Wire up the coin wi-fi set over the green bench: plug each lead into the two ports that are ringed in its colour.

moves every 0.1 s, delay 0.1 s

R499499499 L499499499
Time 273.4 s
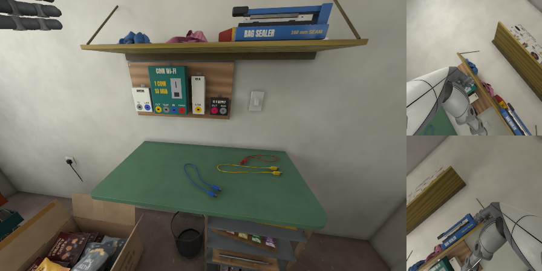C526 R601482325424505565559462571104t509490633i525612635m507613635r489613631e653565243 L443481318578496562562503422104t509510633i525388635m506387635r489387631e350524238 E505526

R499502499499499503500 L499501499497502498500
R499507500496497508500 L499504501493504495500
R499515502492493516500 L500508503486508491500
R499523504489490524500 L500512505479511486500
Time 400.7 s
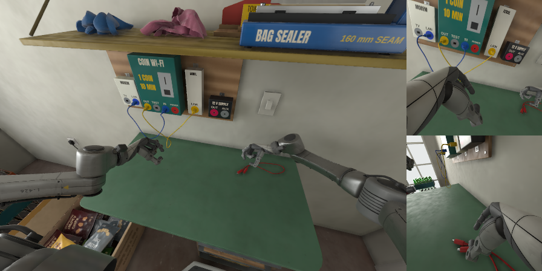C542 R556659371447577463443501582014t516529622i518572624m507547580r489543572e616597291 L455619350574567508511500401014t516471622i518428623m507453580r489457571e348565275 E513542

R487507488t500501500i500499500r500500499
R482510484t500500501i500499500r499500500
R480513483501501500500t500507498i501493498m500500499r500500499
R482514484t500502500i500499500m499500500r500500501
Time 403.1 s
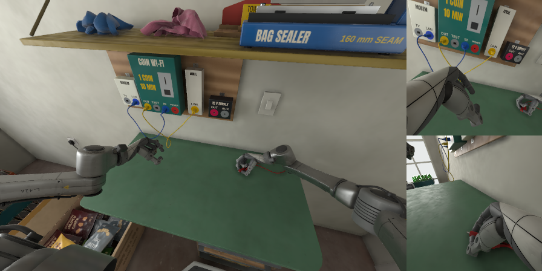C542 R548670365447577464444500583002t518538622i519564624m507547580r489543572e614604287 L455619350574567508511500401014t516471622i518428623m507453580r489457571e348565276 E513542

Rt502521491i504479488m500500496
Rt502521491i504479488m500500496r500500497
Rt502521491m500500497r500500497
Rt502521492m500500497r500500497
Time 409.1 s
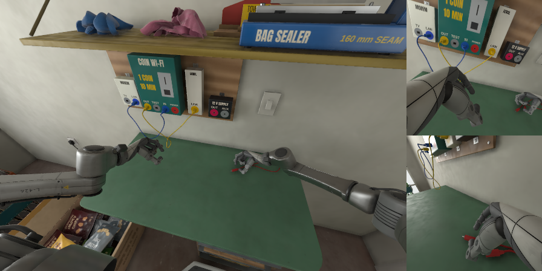C542 R543664367439576478466500594013t516530622i518571623m507547580r489544572e621600283 L455619350574567508511500401014t516471622i518428623m507453580r489457571e348565275 E513542

hold
R500502498
R499504498500501500500
R498507498500503500500
R497509498500503499500
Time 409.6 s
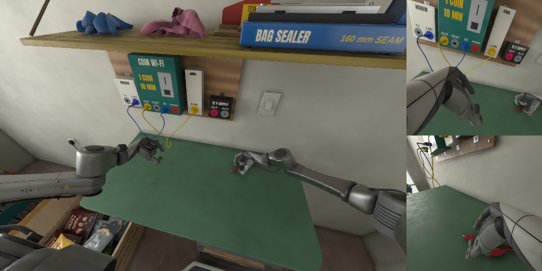C542 R543666367439576479467500594013t516530622i518571623m507547580r489544572e621600282 L455619350574567508511500401014t516471622i518428623m507453580r489457571e348565275 E513542

R497509498500502499500
R498508498500502500500
R499507498
R500504499
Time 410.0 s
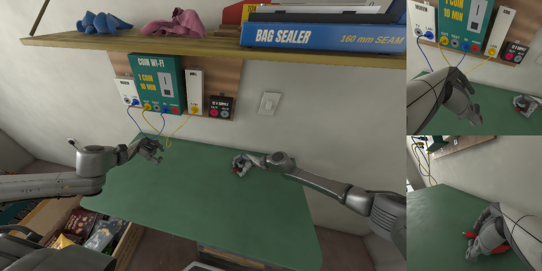C542 R541670366439577480470500595013t516530622i518571623m507547580r489543572e620602282 L455619350574567508511500401014t516471622i518428623m507453580r489457571e348565275 E513542

R501502499
hold
hold
Rt500501501i500499501
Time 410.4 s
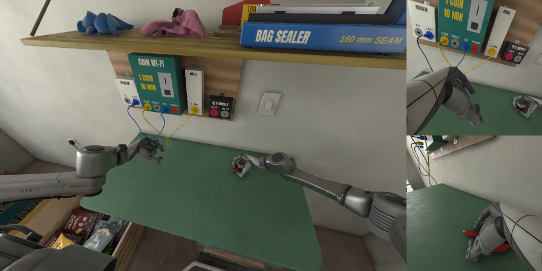C542 R541670366439577480470500595013t516530622i518571623m507547580r489543572e620603282 L455619350574567508511500401014t516471622i518428623m507453580r489457571e348565276 E513542

Rt500504501i500496501
R501501499501500500500i500495500
Rt501505500i501495500
R500502499t501505500i501495500
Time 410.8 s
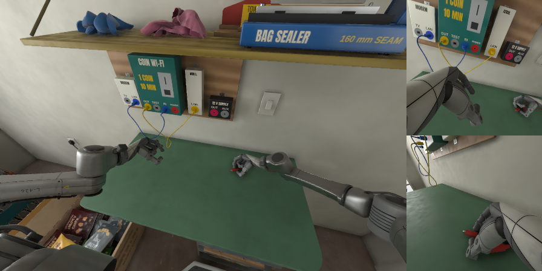C542 R541670366439577481470500595008t517533622i518567624m507547580r489543572e620603282 L455619350574567508511500401014t516471622i518428623m507453580r489457571e348565276 E513542

Ri501495500
Rt501504500i500495500
Rt501504501i500497500
Rt501507498i501492496m500500499r500500499
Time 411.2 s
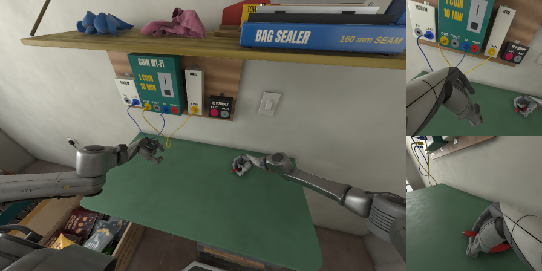C542 R541670367439577481470500595002t517537622i519563624m507547580r489543572e620603282 L455619350574567508511500401014t516471622i518428623m507453580r489457571e348565276 E513542

Rt502516494i503484491m500500497r500500497
Rt502522490i504478486m500500496
Rt502522491i504479488m500500496r500500497
Rt502522491m500500497r500500497
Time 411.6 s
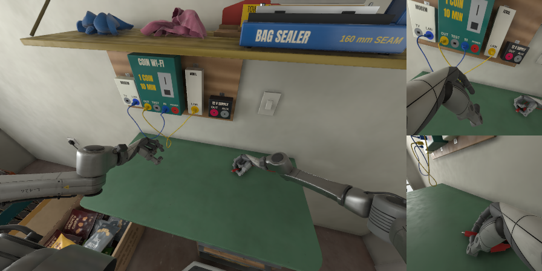C542 R541671366439577481470500595000t518538621i520560623m507547577r489544569e620603282 L455619350574567508511500401014t516471622i518428623m507453580r489457571e348565276 E513542

Rt502522491m500500497r500500497
Rt502521492m500500497r500500497
Rt502521492m500500497r500501497
Rt502521492m500500497r500501497
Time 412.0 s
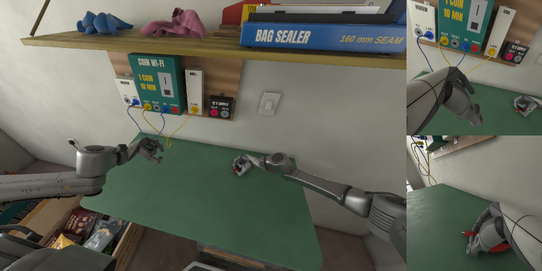C542 R541671366439577481470500595000t518538621i519560623m507547573r489544565e620603282 L455619350574567508511500401014t516471622i518428623m507453580r489457571e348565276 E513542

Rt502521491m500500497r500501497
R501500499t502521491m500501497r500501497
R501497499t502521492
R500493499t502521492m500501498r500501499
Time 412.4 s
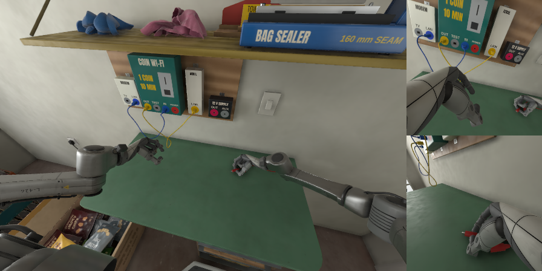C542 R541671366439577481470500595000t518538621i519560623m507547569r489545561e620603282 L455619350574567508511500401014t516471622i518428623m507453580r489457571e348565276 E513542

R500486499t502519492i504482489m500501499r500501499
R501483499t501514495i502487493m500501499r500501499
R501485499t501509497i502491495
R500489498t501510497
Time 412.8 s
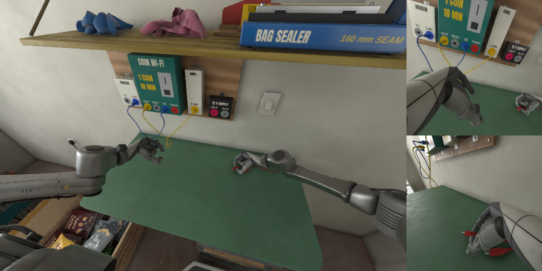C542 R541665366439577481470500595000t518538622i519561623m507549567r489546560e622599282 L455619350574567508511500401014t516471622i518428623m507453580r489457571e348565275 E513542

R501494499t501510497
Rt501510497
R500499499
hold
R500498498
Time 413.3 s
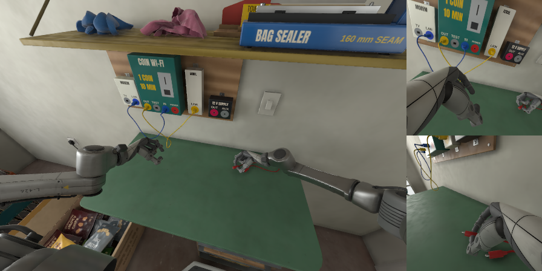C542 R541663366439577481470500595001t518538622i519561624m507549567r489547560e623597283 L455619350574567508511500401014t516471622i518428623m507453580r489457571e348565275 E513542

R499496497502497500500
R498492495505493500500
R496488491509488500500
R494484488513484499500
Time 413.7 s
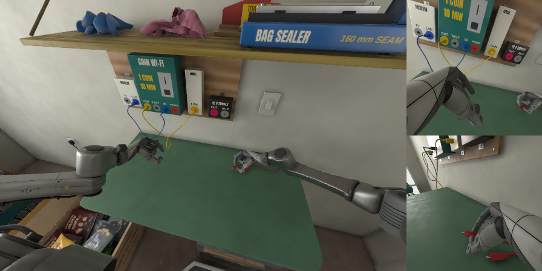C542 R541661365440578481464495593001t518538622i519561624m507549567r489547560e623598282 L455619350574567508511500401014t516471622i518428623m507453580r489457571e348565275 E513542

R492481487515481499500
R491479487516479500500t501510496
R491479487517479500500t501512496i502488494
R491478488517480500500t501514495i502486493e496508498
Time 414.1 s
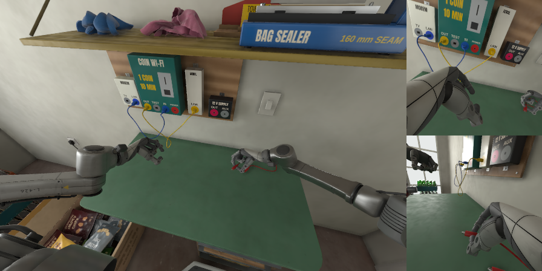C542 R537654360447583483439476576001t518538622i519561624m507549567r489547560e624600280 L455619350574567508511500401014t516471622i518428623m507453580r489457571e348565275 E513542

R490478488517481500500t502516494i503484491
R490478488518481500500t502519493i504482490
R490478489519481500500t502521491i504481488
R490478490519482500500t502521490i504480487
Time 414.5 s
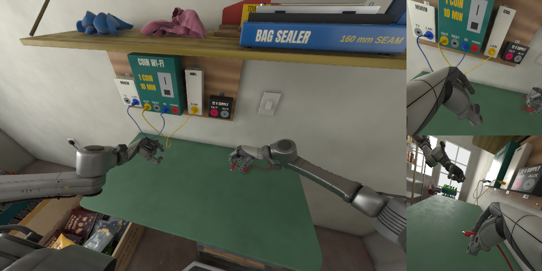C542 R533645356451587492421460547000t518539622i519561623m507549567r489547560e623602279 L455619350574567508511500401014t516471622i518428623m507453580r489457571e348565275 E513542

R488478490519482501500t502521491
R488478491519483501500t501519492i503481489
R488478492520483500500t501517494i502483491
R488478493521484500500t501512496i501488494
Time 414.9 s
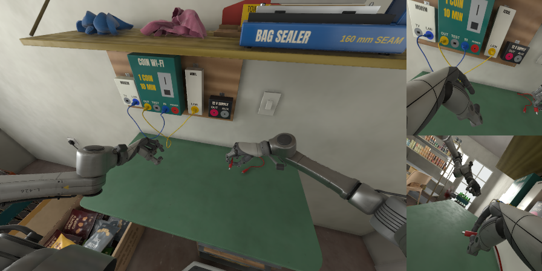C542 R528636353452587505413451512000t518539622i520561623m507549567r489547560e622602280 L455619350574567508511500401014t516471622i518428623m507453580r489457571e348565275 E513542

R487478493521484501500t501509497i500491495
R487479494521485501500t501510496i500489494
R487478495522486501500t501513495i502487493
R486479496522486501500t501515494i503485492
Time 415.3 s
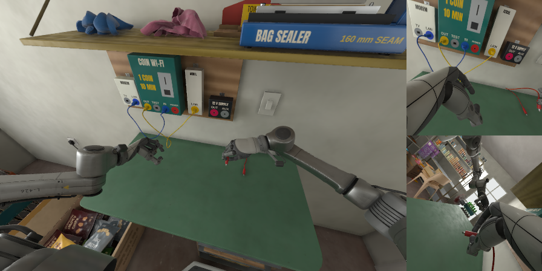C542 R522626351448583521415453476001t518538622i519561624m507549567r489547560e620602282 L455619350574567508511500401014t516471622i518428623m507453580r489457571e348565275 E513542

R485478497522486501500t502517493i504483490
R485479498523487500500t502519492i504481489
R485479499523488500500t502521491i504480488
R485481499522489501500t502521491
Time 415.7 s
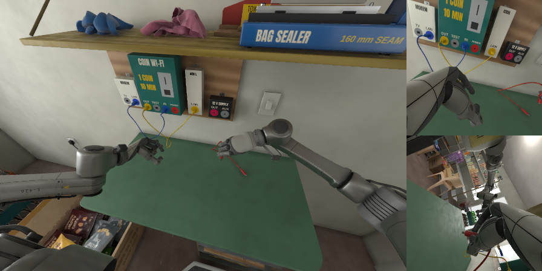C542 R515617351442573537423467446000t518538622i519560623m507549567r489547560e618601286 L455619350574567508511500401014t516471622i518428623m507453580r489457571e348565275 E513542

R491488499514493501500t502521491
Rt502521491
Rt502519492i503482489
R501499499t501513495i502487493
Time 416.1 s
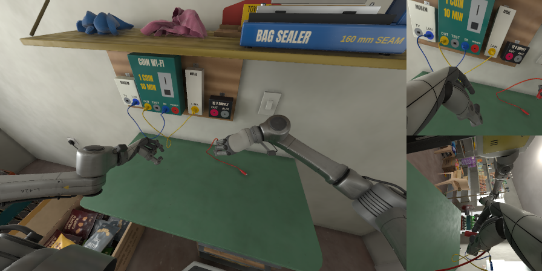C542 R512613352438565544428476435000t518539622i520561623m507549567r489547560e616600288 L455619350574567508511500401014t516471622i518428623m507453580r489457571e348565275 E513542

Rt501509497i501491496
R499498499501500500500t501509497
R494492500509496500500t501510497
R487485501519492500500t501510497
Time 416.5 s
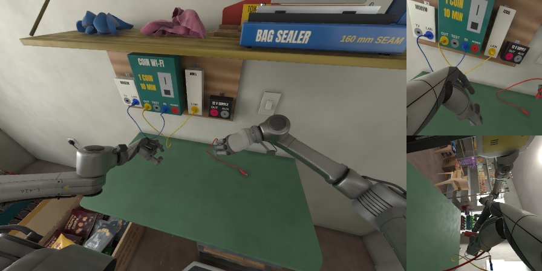C542 R511612352438565545429477434001t518538622i519561624m507549567r489547560e616600288 L455619350574567508511500401014t516471622i518428623m507453580r489457571e348565275 E513542

R482482503524491499500
R481482505525491499500t501511496i502489494
R480482506525491499500t501510496i502490495
R479483507525492498500t501512495i502488493
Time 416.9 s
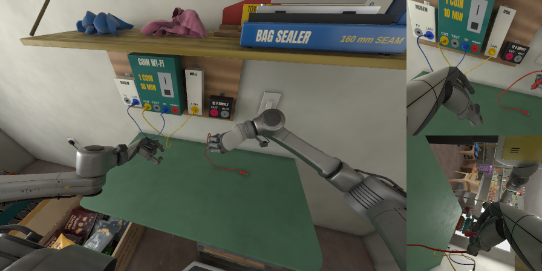C542 R503604355432548555439504421001t518538622i519561624m507549567r489547560e612599293 L455619350574567508511500401014t516471622i518428623m507453580r489457571e348565275 E513542

R479483509525494497500t501510496i502490495
R478485510525494496500t501511496i502489494
R477486511525494495500t501511496
R477488512525496494500t501513495i502487493
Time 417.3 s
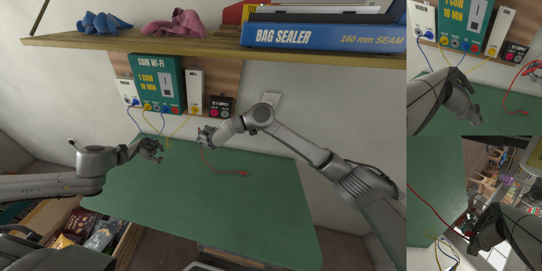C542 R493597359428529562448536423001t518538622i519561624m507549567r489547560e606595299 L455619350574567508511500401014t516471622i518428623m507453580r489457571e348565275 E513542

R476489513525497493500t501515494i503485492
R476491514525497491500t502518493i504483490e481486517
R476493515524498489500t502520492i504482489
R475495516523499488500t502522491i504480488
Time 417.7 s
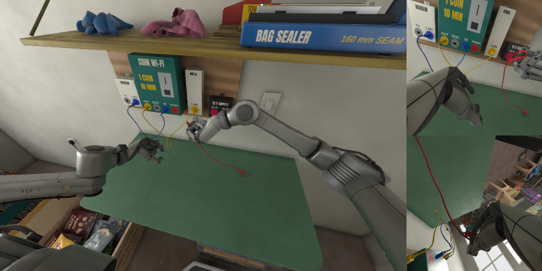C542 R482593366427514566458568440000t518538622i519561624m507549567r489547560e599590306 L455619350574567508511500401014t516471622i518428623m507453580r489457571e348565275 E513542

R475498517522499486500t502521491
R475500518520500484500t502521491
R475502518518501482500t502521490i504480487
R476504518517502480500t502522491i504479487
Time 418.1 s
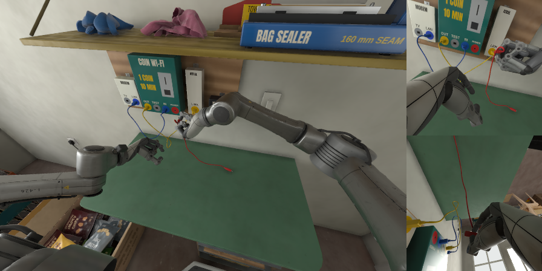C542 R471592374428507569476590465000t518539622i520561624m507549567r489547560e590579314 L455619350574567508511500401014t516471622i518428623m507453580r489457571e348565275 E513542

R477508517515502478500t502522490
R478510517513503477500t502522491
R481511518510503479500t502522490
R486511519508503481500t502522490
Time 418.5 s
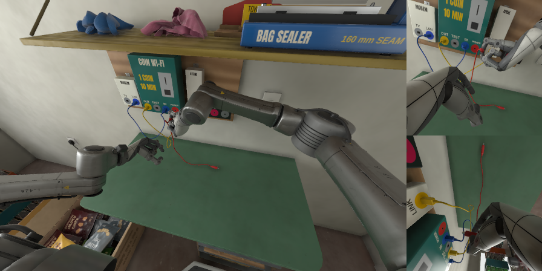C542 R461596383432514572506599486000t518539622i519560623m507549567r489547560e573565321 L456619350574567508511500401014t516471622i518428623m507453580r489457571e349565275 E513542

R494511520505502486500t502522490
R500509521502502492500t502522490
R504507518t502522490
R504503512500501499500t502522490
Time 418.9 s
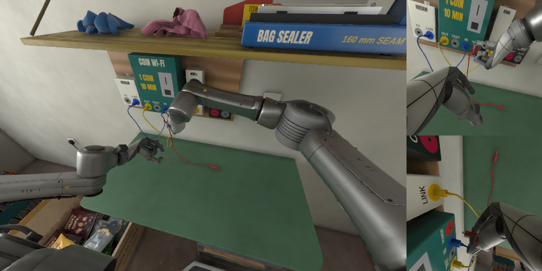C542 R458601392437521575523597492000t518539622i519560623m507549567r489547560e561560323 L456619350574567508511500401014t516471622i518428623m507453580r489457571e349565275 E513542

R503501505t502520492i504481489
Rt501514495i503486493
Rt501510496i502490495
Rt501510496
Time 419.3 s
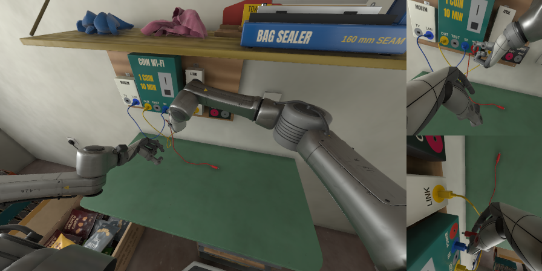C542 R459602395437521575523597492000t518539622i521561624m507549567r489547560e559561323 L456619350574567508511500401014t516471622i518428623m507453580r489457571e349565275 E513542

Rt501510497
Rt501510497
hold
hold
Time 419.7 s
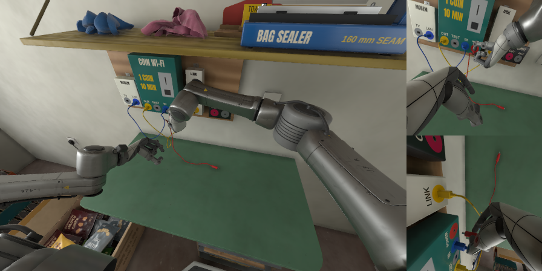C542 R459602395437521575523597492000t518538622i519561624m507549567r489547560e559561323 L456619350574567508511500401014t516471622i518428623m507453580r489457571e349565275 E513542

R501498499
R502498501
R503498503
R504498504
R504498504500501501500
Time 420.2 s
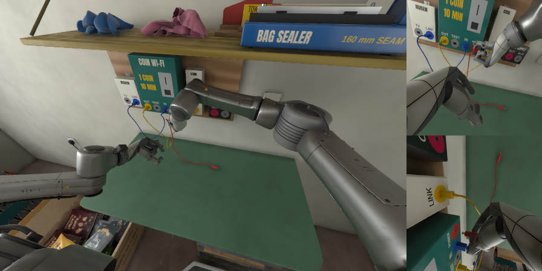C542 R459602396437521575523597492000t518538622i519561624m507549567r489547560e559561323 L456619350574567508511500401014t516471622i518428623m507453580r489457571e349565275 E513542

R504498504
R503499504
R502499504
R502499503
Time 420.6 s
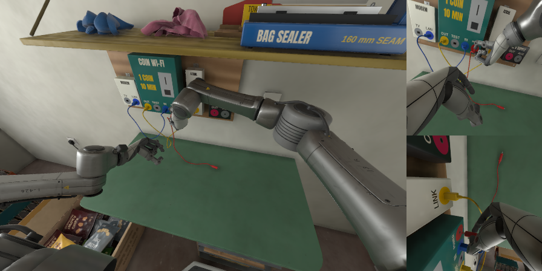C542 R460602398438521575522597491000t518538622i519561624m507549567r489547560e559561323 L456619350574567508511500401014t516471622i518428623m507453580r489457571e349565275 E513542

R502498503
R503498504
R503499504
R503499505t502512495i502489494
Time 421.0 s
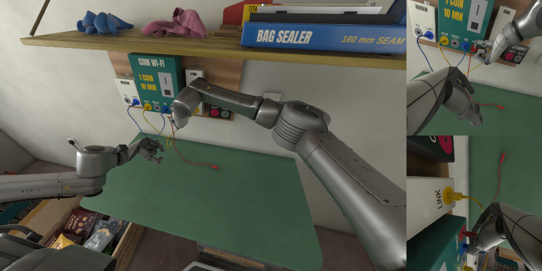C542 R461601400438521575522597491000t518538622i519561624m507549567r489547560e559561323 L456619350574567508511500401014t516471622i518428623m507453580r489457571e349565275 E513542

R503499506t502514494i503487493
R504499508t502516494i503485492
R501500500500500500500t502518493i503482490
R502499499t502519493i501481489
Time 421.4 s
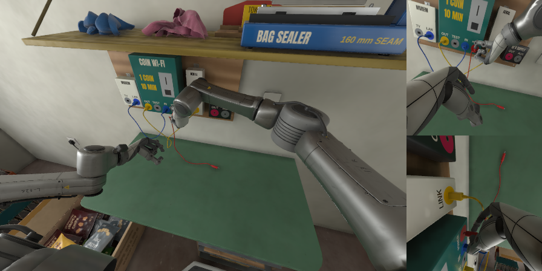C542 R461602402438521575522597491000t518539622i521561623m507549567r489547560e558562324 L456619350574567508511500401014t516471622i518428623m507453580r489457571e349565276 E513542

Rt502519492
Rt503519492
Rt503519492
hold
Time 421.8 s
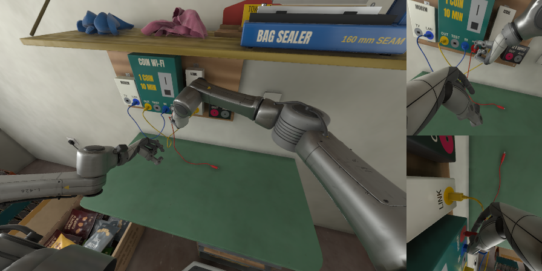C542 R461602401437521575522597491000t518539622i521561623m507549567r489547560e558561323 L456619350574567508511500401014t516471622i518428623m507453580r489457571e349565276 E513542

Rt503520491i502480488
Rt503521490i503479487
R502498500t503521490
R503498501t503521491
R503499503
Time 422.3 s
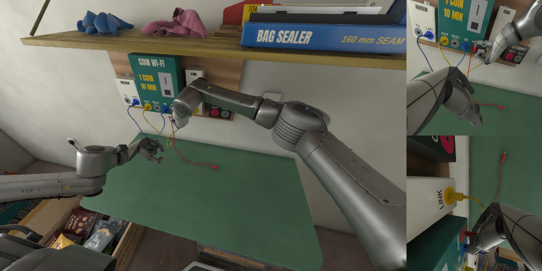C542 R461602401437521575522597491000t518539622i519561623m507549567r489547560e558561323 L456619350574567508511500401014t516471622i518428623m507453580r489457571e349565276 E513542

R503499504
R503499505
R504500506
R504500508
